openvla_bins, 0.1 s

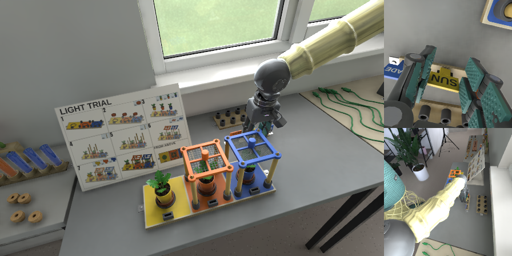R 221 19 651, 7 66 75, -98 17 -6, 43. Base. Camera 517, -8 -75 -66

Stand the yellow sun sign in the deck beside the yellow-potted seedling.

127 121 121 128 128 128 94 128 128 128
